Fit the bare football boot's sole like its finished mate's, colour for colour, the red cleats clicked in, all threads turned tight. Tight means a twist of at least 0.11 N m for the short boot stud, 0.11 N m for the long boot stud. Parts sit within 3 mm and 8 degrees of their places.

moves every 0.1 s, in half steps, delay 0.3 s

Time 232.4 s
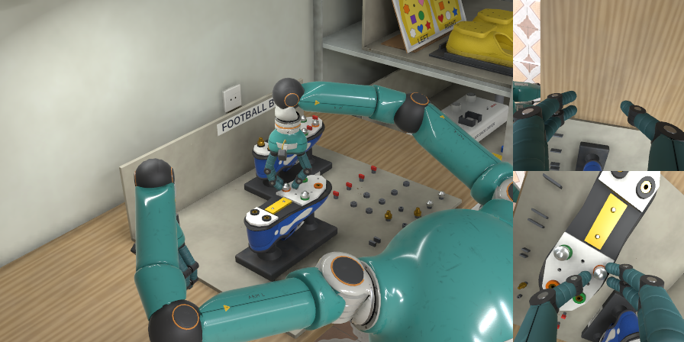C530 R509727624496600501401496515017t500483645i512516647m488517647e584687631 L448726534500600500418500558062t500540645i512461646m488461647e461698468

Rt500499500m500494500
Rt500504498i500495499m500497498
Rt500512494i500489497m500491496
R500500500500502500500
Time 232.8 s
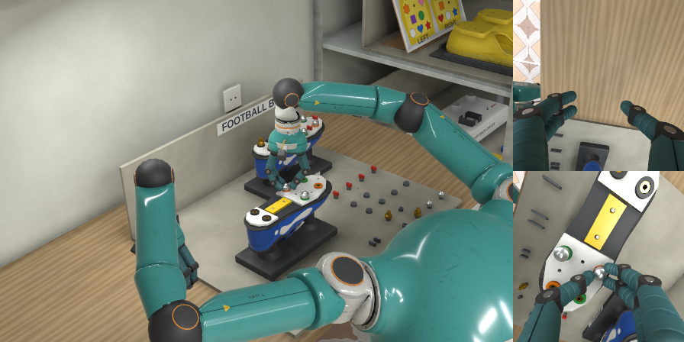C530 R509727624496600501401496516011t500486646i512516646m488513647e583687631 L448726534500600500418500558062t500540645i512461646m488461647e461698468

R500500500500506500500t500513494i500489496m500490495
R501500498500526500500t500513494
R501500498500546500500i500489496
R501500498500556500500t500513494
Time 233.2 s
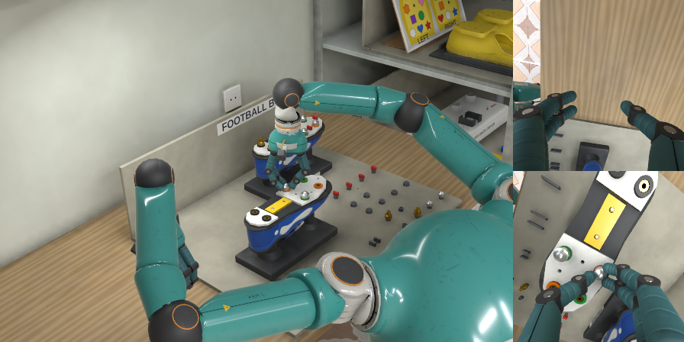C530 R509727624496600501402495518008t500488645i512514646m488511646e584687631 L448726534500600500418500558062t500540645i512461646m488461647e461698468

R501500498500556500500t500514494i500488496m500492497e504486495
R500502500500546500500
R500504500501532498500t500507497i500492497m500494498
R500506503501518498500t500503499i500494498m500495498
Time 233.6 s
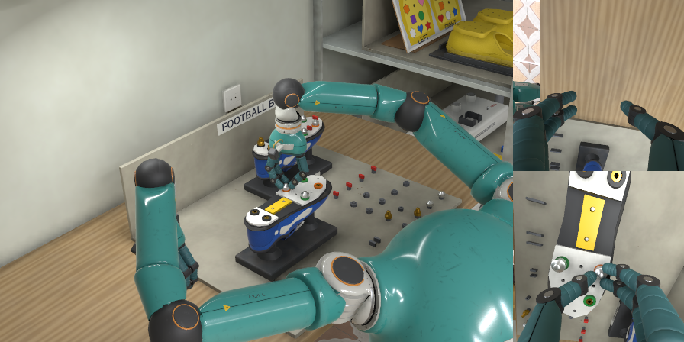C530 R509727623496600502413495549004t500490644i512513646m488509645e584686631 L448726534500600500418500558062t500540645i512461646m488461647e461698468

Rm500494498
hold
hold
R502506504500498500500t500502499i500497499m500497499
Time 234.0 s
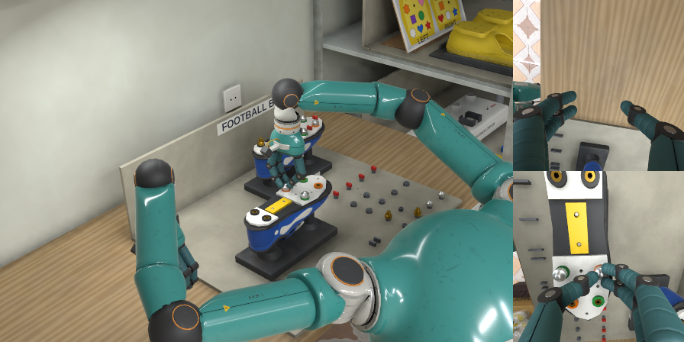C530 R509727623497600503425495565003t500491643i512512646m488510646e583684630 L448726534500600500418500558062t500540645i512461646m488461647e461698468

R502506504500494500500t500501500i500500501m500501500
R502506504498488499500t500499500i500502500m500502500
R500506503500476497500t500497500i500503500m500503500
R499506504501444498500t500495500i500504500m500504500
R498506506500420500500i500505500m500505500
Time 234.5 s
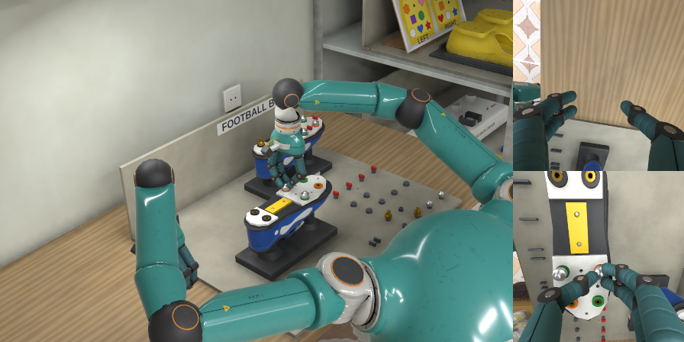C530 R509727623496600503423495564003t500491643i512512646m488510646e584684630 L448726534500600500418500558062t500540645i512461646m488461647e461698468

R499506504500432500500t500496500m500505500
R500502503500462500500m500502500
R500500500500484500500i500499500
Rt500499501i500499501m500501501
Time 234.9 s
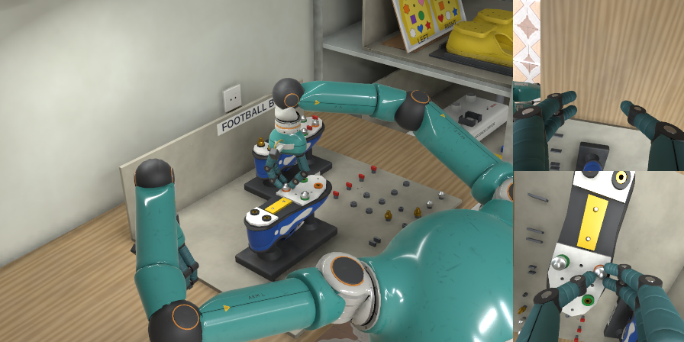C530 R509727624496600501404496526013t500486643i512517646m488515646e584687631 L448726534500600500418500558062t500540645i512461646m488461647e461698468

Rt500497502i500500501m500502501
hold
Rt500497501
hold
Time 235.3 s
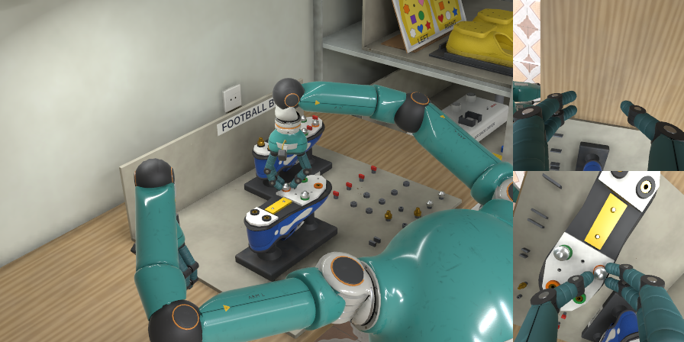C530 R509727624496600501401495515018t500482645i512518647m488518646e584687631 L448726534500600500418500558062t500540645i512461646m488461647e461698468

Rt500503500i500495500m500496500
Rt500504500
Rt500504500i500494500m500495500
R501500498t500504500i500499499m500495500
R501500498500502500500t500504500i500500499m500495500
Rt500500499i500497499m500499500
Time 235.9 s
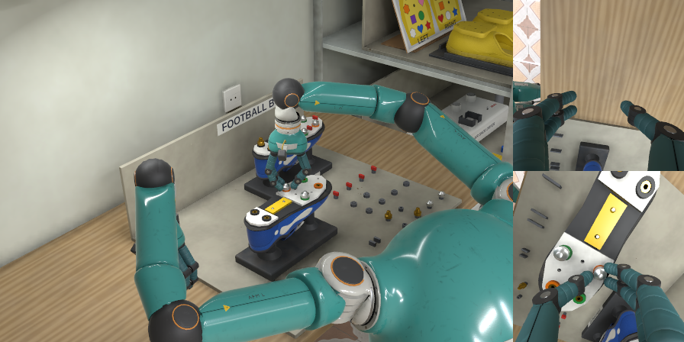C530 R508727624495600501401495515014t500484645i512515647m488515646e584687631 L448726534500600500418500558062t500540645i512461646m488461647e461698468

R500500500500502500500t500507497i500490497m500494497
Rt500513494i500485495m500489495
Rt500514494
R501500498500502500500
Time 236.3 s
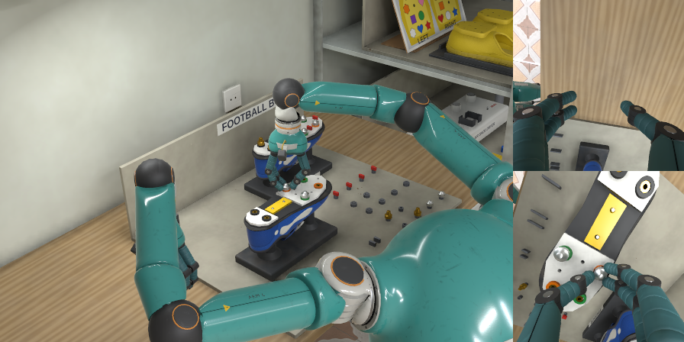C530 R508727624495600501401495516010t500486645i512515647m488512647e584687631 L448726534500600500418500558062t500540645i512461646m488461647e461698468

R501500498500506500500i500486495m500489496
R501500498500524500500t500515493i500485494m500488495
R501500498500546500500t500517492i500484493m500487494
R501500498500556500500t500518491i500483493m500485493
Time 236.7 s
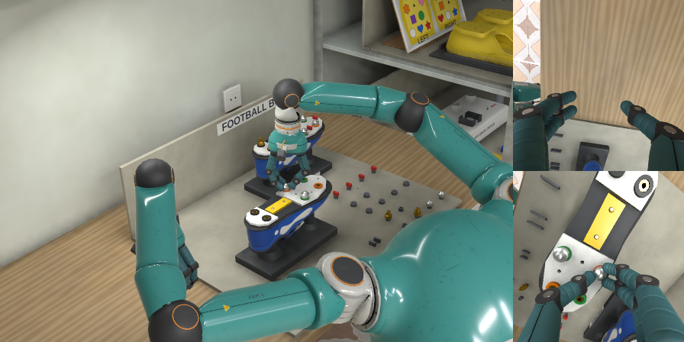C530 R508728624495600501402495518008t500487645i512513647m488511646e584687631 L448726534500600500418500558062t500540645i512461646m488461647e461698468

R501500498500556500500t500518491
R503500500500546500500
R502500501500534500500m500483492
R503500502500518500500
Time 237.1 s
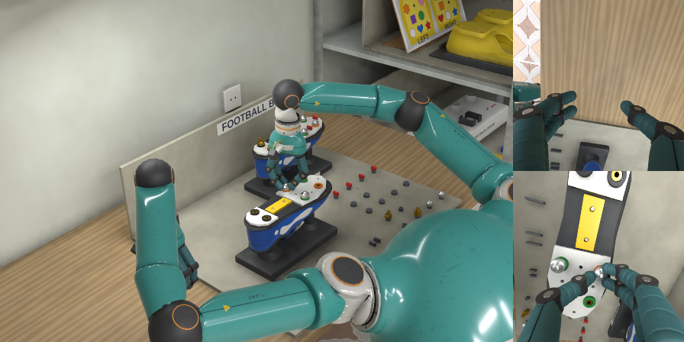C530 R508728623496600502415495553007t500488644i512512647m488512647e584686631 L448726534500600500418500558062t500540645i512461646m488461647e461698468

hold
Rm500480491
hold
hold
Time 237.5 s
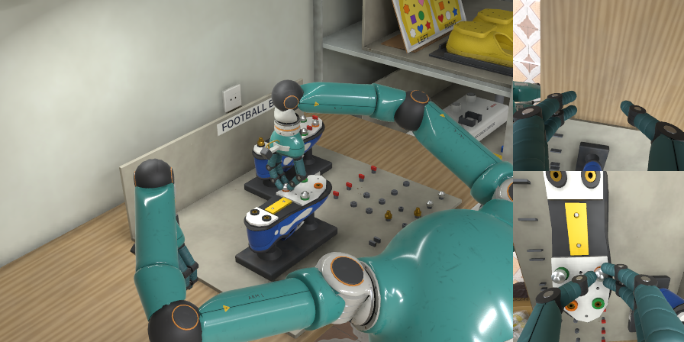C530 R508727623496600503424495565007t500489644i512512647m488513647e583685631 L448726534501600500418500558062t500540645i512461646m488461647e461698468

R504500505t500508497i500492497m500490496
R504500505498498499500t500501500i500499500m500499500
R502500504500490497500t500499500i500502500m500502500
R500500503501484498500t500497500i500503500m500503500
R500500503500486500500t500496500i500504500m500503500
R499502502500490500500t500492500i500509499m500507499
Rt500492500i500509499
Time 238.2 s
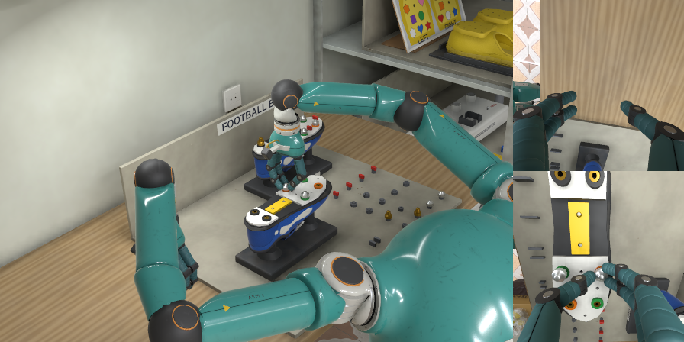C530 R508727623497600502421496561010t500487644i512513647m488516647e583686630 L448726534500600500418500558062t500540645i512461646m488461647e461698468

Rt500494501m500504500
Ri500502500m500501500
hold
R500498500t500503500i500496500m500496500
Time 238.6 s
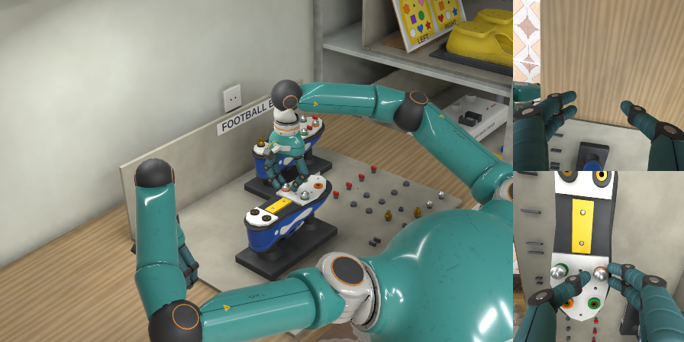C530 R508728623497600502417496556027t500478645i512523646m488522646e583686630 L448726534500600500418500558062t500540645i512461646m488461647e461698468

R500494500t500502500i500499500m500498500
R500492500t500509497i500494498m500493498
R500486500t500502500i500499500m500498500
R501480498500498500500t500508497i500493498m500493498
R504478495500492500500t500497502i500500501m500501501
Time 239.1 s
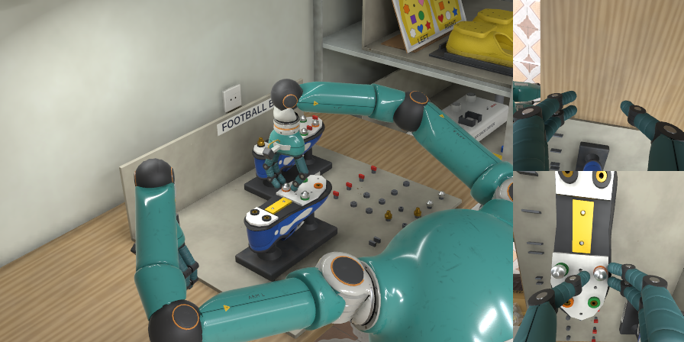C530 R508727623497600503417496556021t500481645i512520646m488519646e583686630 L448726534500600500418500558062t500540645i512461646m488461647e461698468

R509480492500486500500
R521480483500470497500e516484502
R532482474498454496500
R537488468498446496500t500499500
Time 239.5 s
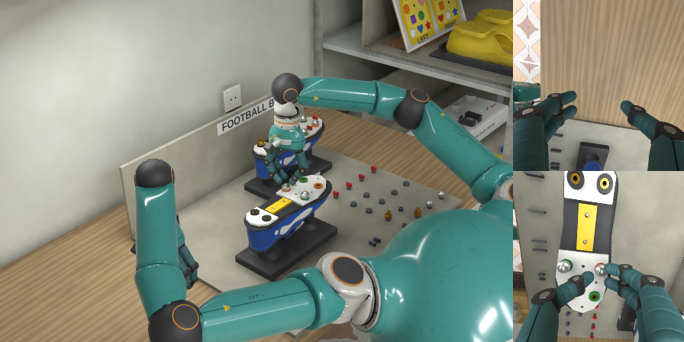C530 R509722622497600502414496552018t500482645i512518646m488517646e583684629 L448726534500600500418500558062t500540645i512461646m488461647e461698468

R536496470498444496500
R528508476498452496500
R519516485498464496500
R509518492500478497500
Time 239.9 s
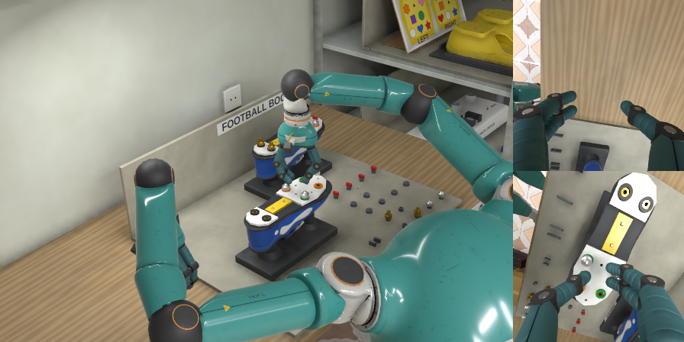C530 R516720616498600501402498521020t500480646i512518646m488518647e587682631 L448726534500600500418500558062t500540645i512461646m488461647e461698468

R502514497
R501508498500498500500
hold
hold
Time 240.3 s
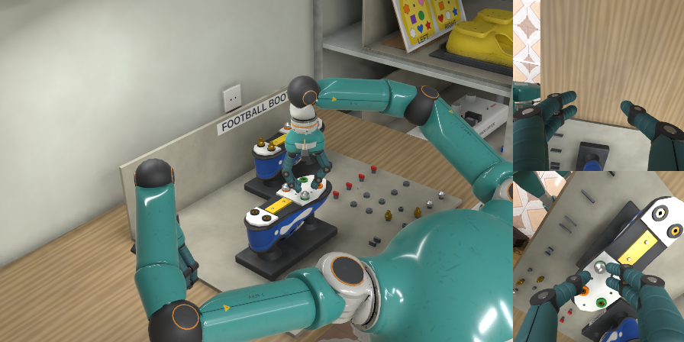C530 R519723613500600500400500498021t500480646i512518646m488518647e589684634 L448726534500600500418500558062t500540645i512461646m488461647e461698468

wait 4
R498504499500510500500
R498510499500516500500
R500514500500504500500
R502514501500488500500
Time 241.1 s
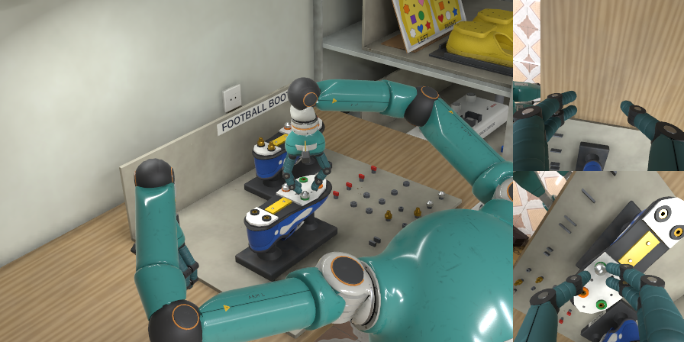C530 R519723613500600500400500497021t500480646i512518646m488518647e589685634 L448726534500600500418500558062t500540645i512461646m488461647e461698468

R500514500500488500500
R500512500
hold
R500502500
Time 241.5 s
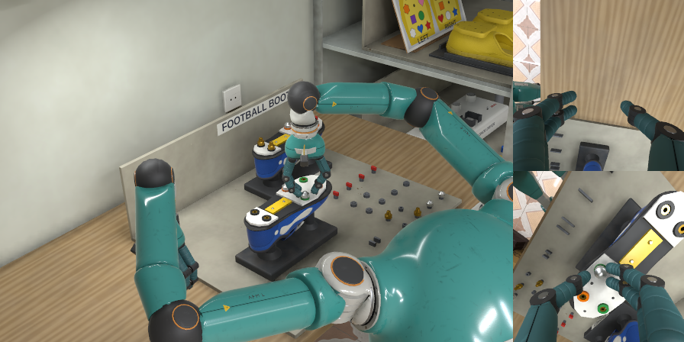C530 R519726613500600500400500498021t500480646i512518646m488518647e589686635 L448726534500600500418500558062t500540645i512461646m488461647e461698468

hold
hold
R500500497t500505500i500496500m500495500
hold
R500500497500502500500t500505500i500495500m500495500
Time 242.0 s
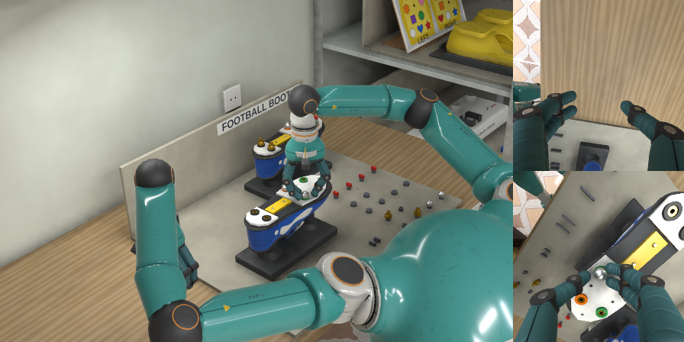C530 R519727613500600500400500498021t500480646i512518646m488518647e589687635 L448726534500600500418500558062t500540645i512461646m488461647e461698468

Rt500505500i500495500m500500499
Rt500501500i500495500
Ri500495500
R500500500500502500500t500504498i500499499m500496499
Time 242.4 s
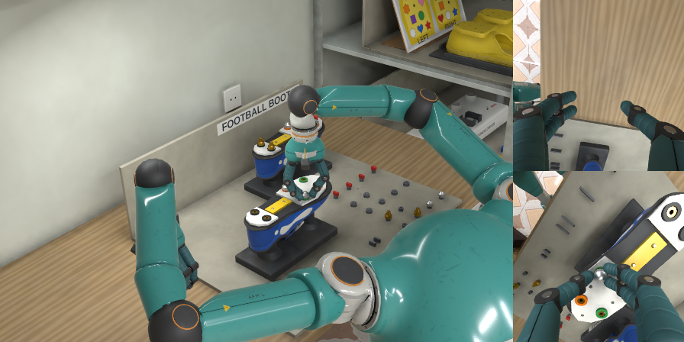C530 R519727613500600500400500498012t500485646i512514647m488515647e589687635 L448726534500600500418500558062t500540645i512461646m488461647e461698468

R500500500500510500500t500508497i500497498m500493499
R501500498500546500500
R500500497499584502500e504482495
R500500497502604501500i500497499m500494498
R500500497502608501500
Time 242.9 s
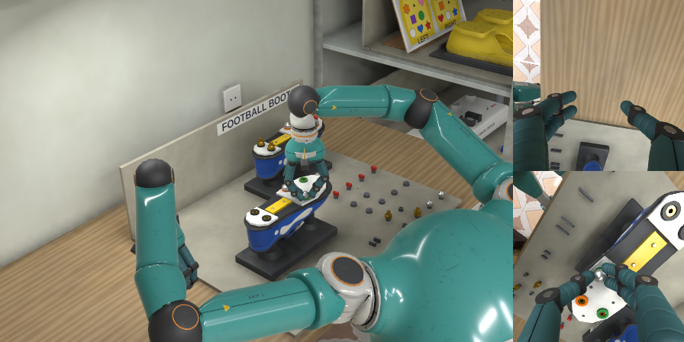C530 R519728613500600500400500506010t500486645i512512646m488515647e589686635 L448726534500600500418500558062t500540645i512461646m488461647e461698468

R498500499500608500500
R498500499499608502500i500495498m500493497e504476491
R498500499500608500500t500505498i500496499m500493498
R498500499500608500500
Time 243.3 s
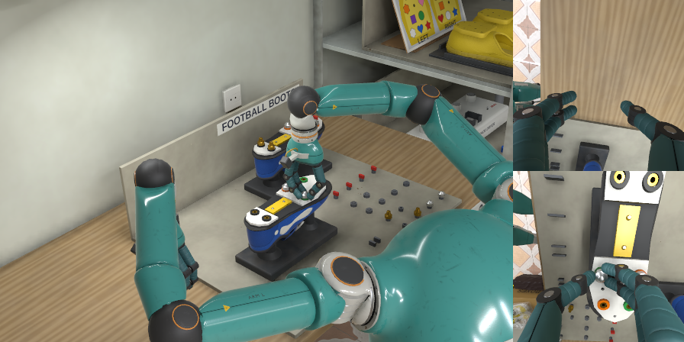C530 R519728612500600500432500573009t500487645i512512646m488515647e590682633 L448726534500600500418500558062t500540645i512461646m488461647e461698468

R498500499500608500500t500506497i500495498
R498500499502608501500t500507497m500492497
R498500499502608501500i500494497m500491497e504476488
R500498497500608500500
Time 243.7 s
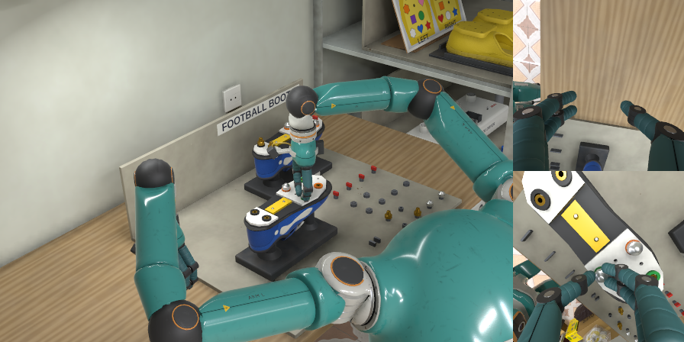C530 R518728612500600500506500600009t500488645i512512647m488515647e591678631 L448726534500600500418500558062t500540645i512461646m488461647e461698468

R501498498500608500500
R501498498499606502500i500494498m500492497
R501498498499606502500e507474485
R500498497500608500500
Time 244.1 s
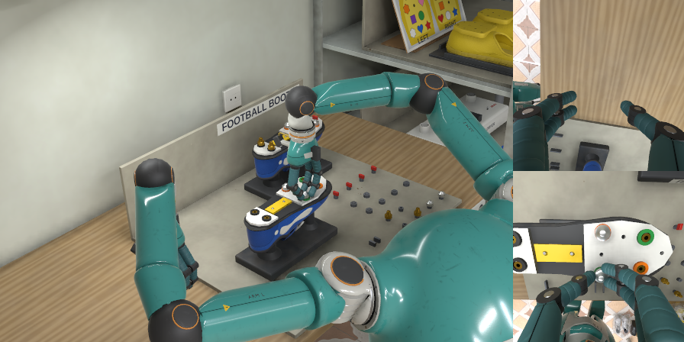C530 R518728613500600500570500572008t500488645i512512646m488514647e591674629 L448726534500600500418500558062t500540645i512461646m488461647e461698468

R500498497500608500500
R501498496500608500500e502486491
R501498496500606500500
R501500496500606500500e501498498
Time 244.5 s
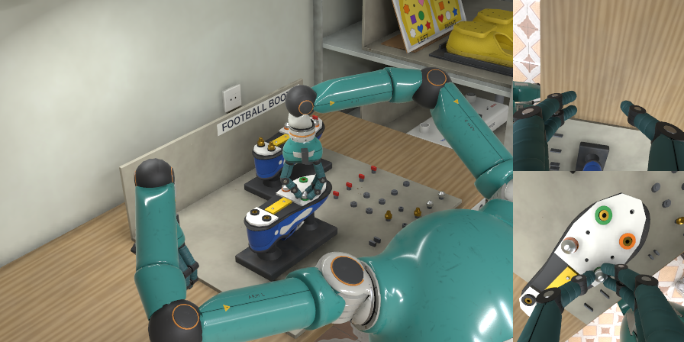C530 R518728613500600500600500499008t500487645i512512646m488514647e592670626 L448726534500600500418500558062t500540645i512461646m488461647e461698468

R501498496502608501500e502502501
R501498496500608500500e502500501
R501498496500608500500e501498498
R500498497500608500500e503502502
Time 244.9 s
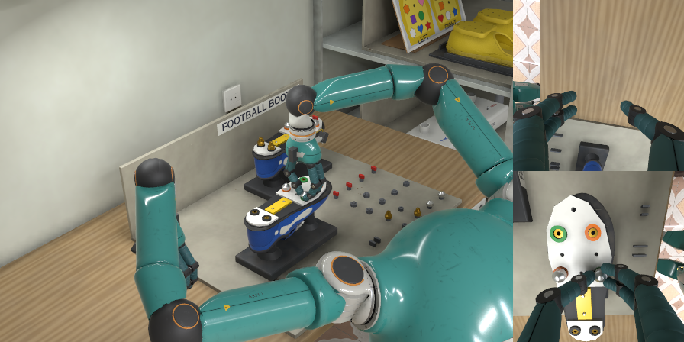C530 R519728614500600500561500421008t500487645i512511646m488513646e593667625 L448726534500600500418500558062t500540645i512461646m488461647e461698468

R500498497502608501500
R501498496502608501500e503500502
R501498496500608503500
R500500497499600502500t500509497i500497499m500494498
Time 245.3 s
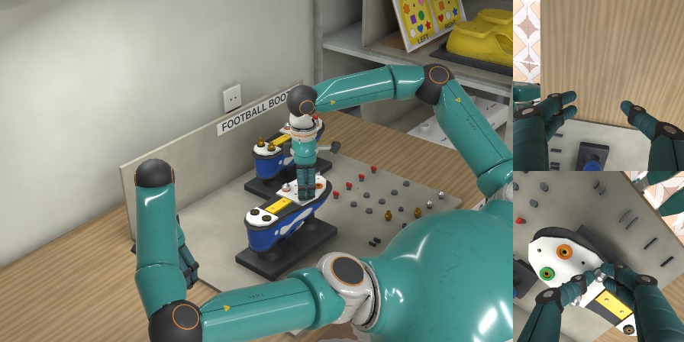C530 R519728614501600500495500400008t500486645i512511646m488513646e593667625 L448726534500600500418500558062t500540645i512461646m488461647e461698468

R500498497500562500500t500508497i500498499m500495498
R500498497500522500500t500507498i500499500m500496499
Rt500507497i500498499m500495498
Rt500508497i500497499
